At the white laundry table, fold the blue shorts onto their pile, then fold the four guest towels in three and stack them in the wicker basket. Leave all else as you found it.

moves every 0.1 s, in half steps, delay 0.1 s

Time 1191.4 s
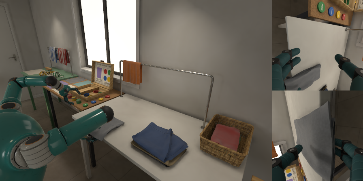C521 R428672474556551566467586461069t500456645i512543646m488542646e459604425 L376624524542577549550436558079t500549646i512452647m488452646e279588508

R500468500
R501470502
R503472503
R504476505
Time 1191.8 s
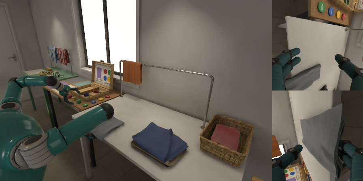C521 R428665474556550566468587462069t500456645i512543646m488542646e459599424 L376624524542577549550436558079t500549646i512452647m488452646e279588508

R504486505
hold
hold
R500498500
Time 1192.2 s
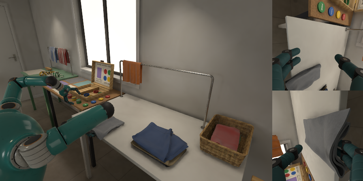C521 R429662475556550566468587462069t500456645i512543646m488542646e460596423 L376624524542577549550436558079t500549646i512452647m488452646e279588508

hold
R500502500t500503500i500498500m500498500
R499504498t500511499i500491500m500491500
R499506498t500505500i500495500m500495500
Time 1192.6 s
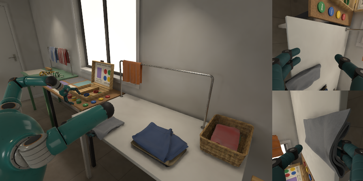C521 R429662475556550566468587462068t500457645i512542646m488542646e460596423 L376624524542577549550436558079t500549646i512452647m488452646e279588508

R497506497t500501500i500499500m500499500
R497506497t500509499i500492499m500492499
R497506497t500503500i500497500m500497500
R499506498t500505500i500495500m500495500
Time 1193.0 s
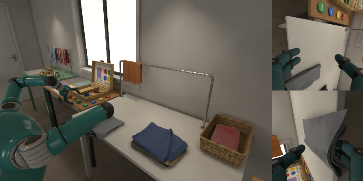C521 R428663474556550566468587462053t500465645i512536646m488535646e460597423 L376624524542577549550436558079t500549646i512452647m488452646e279588508

R499506498t500502500
R497506497t500511498i500492499m500492499
R497506497t500504500i500496500m500496500
R497506497t500504501i500496501m500496501
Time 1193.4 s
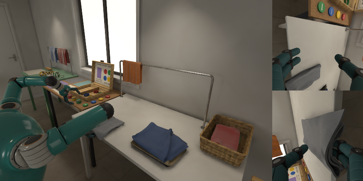C521 R428665473556550566468587462041t500472644i512531646m488530646e459599424 L376624524542577549550436558079t500549646i512452647m488452646e279588508

R499506498i500497501m500496501
R499506498t500503501i500496501
R497506497t500504500i500495500m500495500
R497506497t500505500i500495500m500495500
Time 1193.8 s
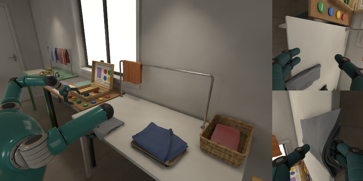C521 R427666473556550566468587462035t500474646i512527647m488526647e459600424 L376624524542577549550436558079t500549646i512452647m488452646e279588508

R497506497t500504500i500494500m500495500
R499506498t500505500i500495500m500495500
R499504498t500505500i500495500m500495500
R497504497t500505500i500494500m500495500
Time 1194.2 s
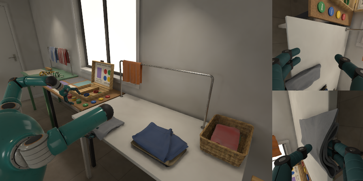C521 R427667473556550566468587462024t500480645i512521647m488521647e459601425 L376624524542577549550436558079t500549646i512452647m488452646e279588508

R497506497t500505500i500494500m500494500e495500504
R497506497t500505500i500494500m500494500e495500504
R497506497t500505500i500494500m500494500e495502504
R497506497t500505500i500494500m500494500
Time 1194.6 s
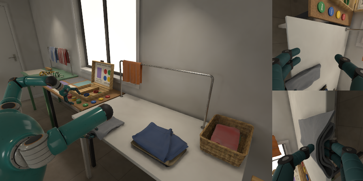C521 R426668472556550566468587462012t500485646i512515647m488515647e458601425 L376624524542577549550436558079t500549646i512452647m488452646e279588508

R499506498t500505500i500494500m500494500
R499504498t500506500i500494500m500494500
Rt500507499i500493499m500493499
Rt500503499i500492499m500492499
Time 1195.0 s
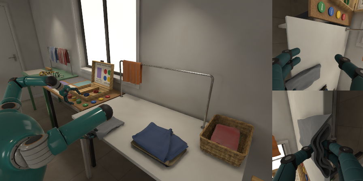C521 R426669471556550566468587462006t500488647i512511648m488511648e458602426 L376624524542577549550436558079t500549646i512452647m488452646e279588508

Ri500491498m500492498
Rt500507498i500494498m500495498
Rt500521491i500486493m500486493
Rt500532482i500477487m500477487
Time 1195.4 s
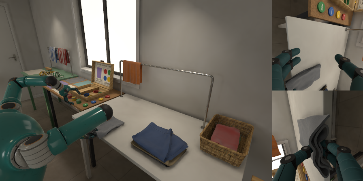C521 R426669471556550566468587462005t500487647i512509648m488508648e457602426 L376624524542577549550436558079t500549646i512452647m488452646e279588508

Rt500537476i500472483m500472483
hold
Rt500535477m500473485
hold
R501492502
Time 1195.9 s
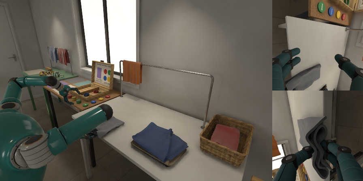C521 R426669471556550566468587462001t500490646i512508647m488507647e457602426 L376624524542577549550436558079t500549646i512452647m488452646e279588508

R504480505498500501500
R507468508
R509462511500500503500
R510458512498500504500
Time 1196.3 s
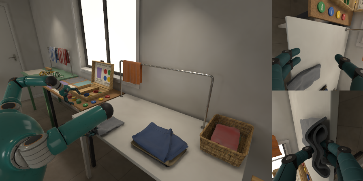C521 R427664473556551566467586461001t500490646i512508647m488507647e459599424 L376624524542577549550436558079t500549646i512452647m488452646e279588508

R510454515497500503500
R513452515497500503500
R516452518497500503500
R518450521497500503500
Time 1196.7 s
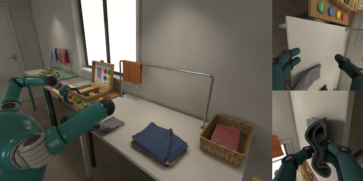C521 R430654476554554564465584459001t500490646i512508647m488507647e462591419 L376624524542577549550436558079t500549646i512452647m488452646e279588508

R521448524497500503500
R522446526495500504500
R523444527495500504500
R525442529495500504500
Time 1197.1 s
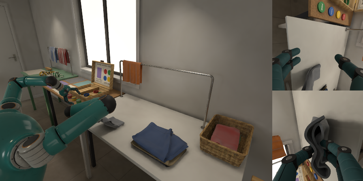C521 R434643481553557563463582456001t500490646i512508647m488507647e465583413 L376624524542577549550436558079t500549646i512452647m488452646e279588508

R525442529495500504500
R525440529497500503500e502466475
R528440529495500504500
R529438531495500504500
